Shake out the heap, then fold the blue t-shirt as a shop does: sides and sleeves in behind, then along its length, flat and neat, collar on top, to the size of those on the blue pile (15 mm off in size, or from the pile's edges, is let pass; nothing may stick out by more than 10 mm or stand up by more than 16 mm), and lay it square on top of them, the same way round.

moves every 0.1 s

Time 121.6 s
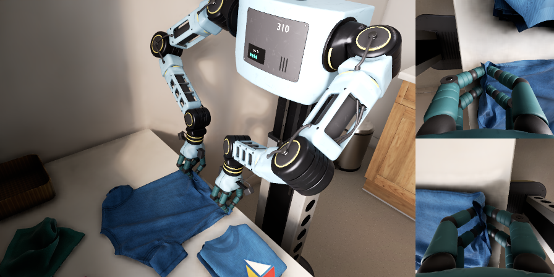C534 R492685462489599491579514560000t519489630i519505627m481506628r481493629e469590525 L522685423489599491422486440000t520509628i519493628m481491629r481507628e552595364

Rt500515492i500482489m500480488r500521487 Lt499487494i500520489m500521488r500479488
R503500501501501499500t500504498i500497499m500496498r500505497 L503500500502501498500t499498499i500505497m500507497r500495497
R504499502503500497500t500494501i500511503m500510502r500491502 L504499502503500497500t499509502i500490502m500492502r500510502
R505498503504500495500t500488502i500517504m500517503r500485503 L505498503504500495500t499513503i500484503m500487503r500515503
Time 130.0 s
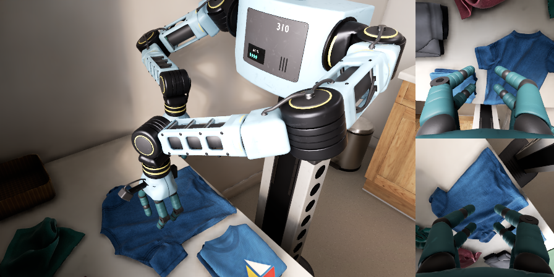C534 R483641436501600500600499493031t519476631i519524631m481524631r481476631e460586510 L479642375500600500434500575032t519524631i519476631m481476631r481524631e547562350

R486498505500477500500 L503498498500498500500
R486498505500477500500 L503498498500498501500
R485498505500477500500 L503497499500498501500
R485498504500476500500 L504497499500498500500
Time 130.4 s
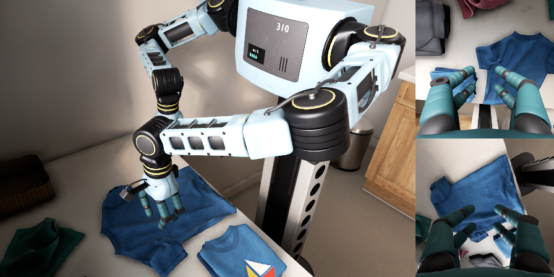C534 R478640438501600500599499517031t519476631i519524631m481524631r481476631e459582512 L479642374500600500433500574032t519524631i519476631m481476631r481524631e548562349

R485498504500476500500 L504497499500498500500
R485498505500476501500 L504498498500498500500
R485498505500476501500 L504498498500498500500
R484498505500476501500 L504498498500498500500
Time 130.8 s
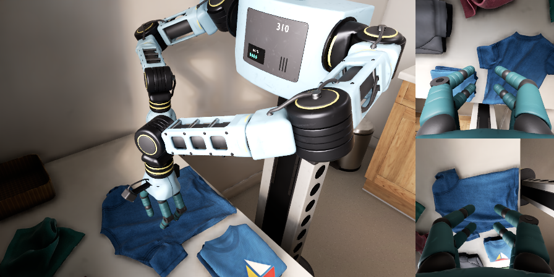C534 R473640439501600500590499544031t519476631i519524631m481524631r481476631e458579514 L480641374500600500431500572032t519524631i519476631m481476631r481524631e549561348

R485498505500476500500 L504497499500498500500
R484498505500476500500 L504497499500498500500
R485498505500476500500 L504497499500498500500
R485498505500476500500 L503498498500498500500
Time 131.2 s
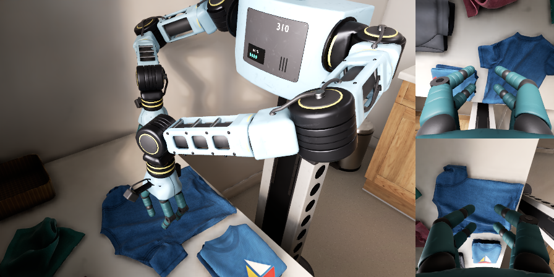C534 R467639441501600500574499567031t519476631i519524631m481524631r481476631e458577516 L481640373500600500429500571032t519524631i519476631m481476631r481524631e550561347

R485498505500476500500 L503498498500498500500
R485498504500476501500 L503498499500498500500
R485498504500476501500 L504497499500498500500
R485498505500476501500 L504497499500498500500
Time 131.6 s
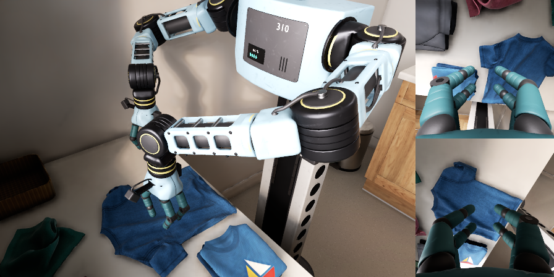C534 R462639442501600501552499585031t519476631i519524631m481524631r481476631e458575518 L482640373500600500428500569032t519524631i519476631m481476631r481524631e550560347

R485498505500477500500 L504498498500498500500
R486498505500477500500 L504498498
R486498504500478500500 L504498499500498500500
R487498504500478500500 L504498499
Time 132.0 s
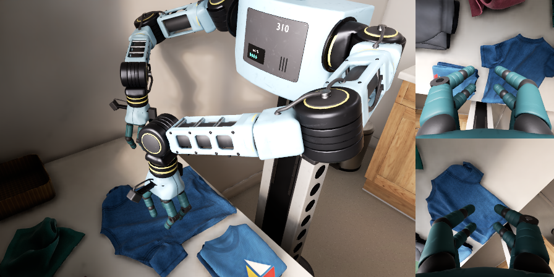C534 R456638444500600501524499597031t519476631i519524631m481524631r481476631e458573519 L483639372500600500426500567032t519524631i519476631m481476631r481524631e551560346

R486498504500478500500 L503498499500498500500
R487498504500479500500 L503498499
R487498504499479501500 L503498499
R488498504499480501500 L503498499500499500500
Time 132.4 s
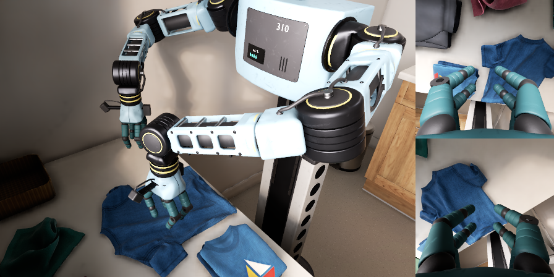C534 R451638445501600501499499600031t519476631i519524631m481524631r481476631e458572520 L483639372500600500425500566032t519524631i519476631m481476631r481524631e552560346

R488498504500480501500 L503498499
R488499504500481500500 L503498499500498500500
R489499504500482500500
R489499504500483500500 L503499499
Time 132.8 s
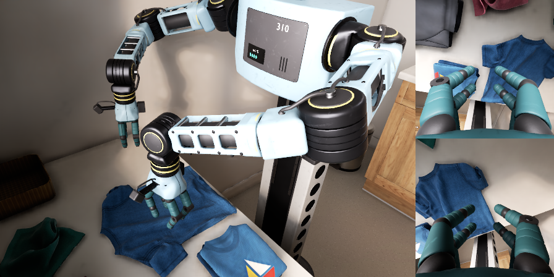C534 R447638446500600501479500598031t519476631i519524631m481524631r481476631e458571521 L484638371500600500424500565032t519524631i519476631m481476631r481524631e552559345

R490498503500483500500e498494500 L503499499500499500500
R491498503500484500500
R491498503500485500500
R491498503500486501500 L501499500
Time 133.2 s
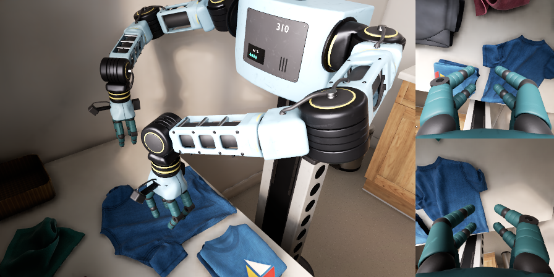C534 R443637448500600500458500591031t519476631i519524631m481524631r481476631e457569521 L484638371500600500423500564032t519524631i519476631m481476631r481524631e553559345

R492499503500487501500
R493499502500488501500
R494499502500489500500
R497498501500492500500
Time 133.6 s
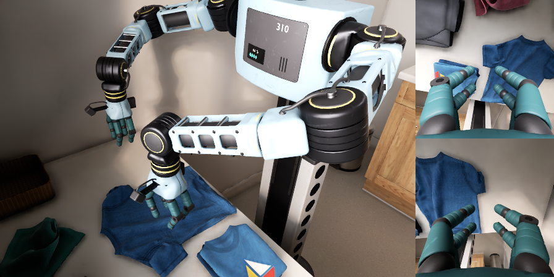C534 R440637448500600501445499584031t519476631i519524631m481524631r481476631e457568522 L484638371500600500423500564032t519524631i519476631m481476631r481524631e552559345

hold
R501499500
hold
hold
R501501500 L502501500
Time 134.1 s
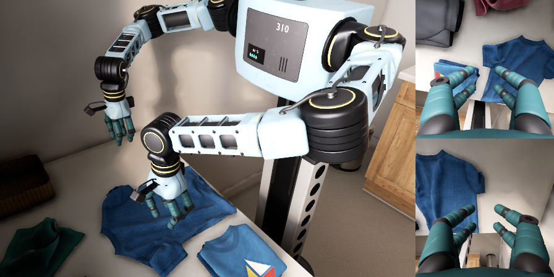C534 R439637449500600500442499582031t519476631i519524631m481524631r481476631e457568522 L484638371500600500423500564032t519524631i519476631m481476631r481524631e552559345

R501506500e499507499 L502506500e499505500
R501514500e500515499 L502514500e499513500
R502522500e500523499 L501523500e499521501
R501529500e500527498 L501529500e499527501
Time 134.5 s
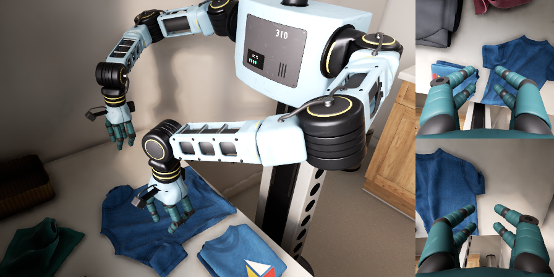C534 R439642449500600500442500582031t519476631i519524631m481524631r481476631e457572522 L484643371500600500423500564032t519524631i519476631m481476631r481524631e552563345

R501531500e500529498 L501531500e499530501
R501529500e500528498 L501529500e500529500
R502526500e500526499 L501526500e500527500
R502523500e499525499 L502524500e500525500
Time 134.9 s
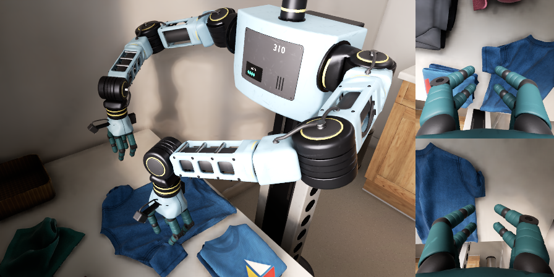C534 R439653449500600500442500582031t519476631i519524631m481524631r481476631e457581521 L484653371500600500423500564032t519524631i519476631m481476631r481524631e552572345

R502524500e499527499 L502525500e500526500
R501526500e500529499 L502527500e500528500
R501527500e500528499 L501527500e500528500
R501526500e500527499 L501526500e500527500
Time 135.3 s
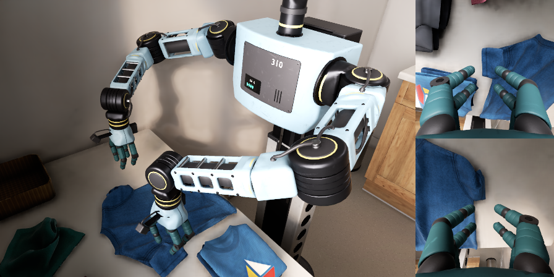C534 R439660449500600500442500582031t519476631i519524631m481524631r481476631e457590521 L484661371500600500423500564032t519524631i519476631m481476631r481524631e552581345

R501524500e499526499 L501524500e500526500
R501520500e499526500 L501520500e500525499
R501513500e499519499 L501514500
R501506500
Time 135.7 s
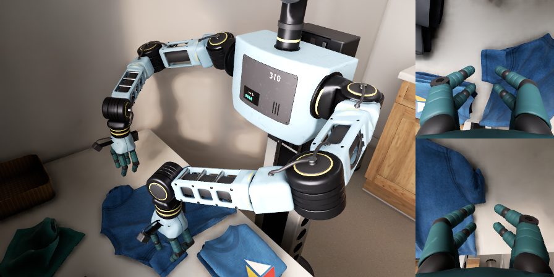C534 R439668449500600501442499582031t519476631i519524631m481524631r481476631e457599522 L484669371500600500423500564032t519524631i519476631m481476631r481524631e552590345

hold
L502500500
hold
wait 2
R501500497499500500500t500488500i500512500m500512500r500488500 L501501500
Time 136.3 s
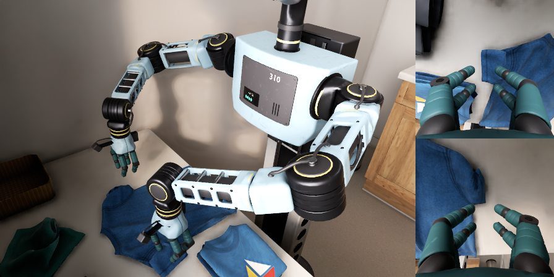C534 R439668449500600501442499582032t519476631i519524631m481524631r481476631e457599522 L484669371500600500423500564032t519524631i519476631m481476631r481524631e552590345

R501500494499500499500t500477500i500523500m500524500r500476500 L501502500
R500500491498500499500t500473500i500527500m500527500r500473500 L501504500
R500500489498500498500 L501505500
R499500488497500498500 L502506500
